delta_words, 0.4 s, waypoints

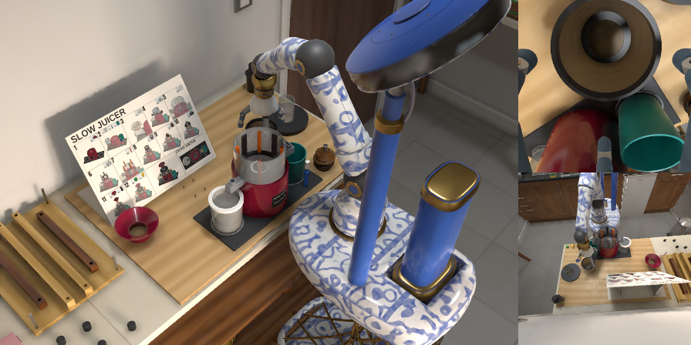R 17 1309 1465, -1 100 0, 93 1 -36, 140, tips 0 -78 147, 68 39 147, -67 38 147. Base. Camera 1433, 0 72 70, 100 0 0

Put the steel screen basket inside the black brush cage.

R right 1 down 23 tipaway 0 close 1t500500500i499499500m500500500
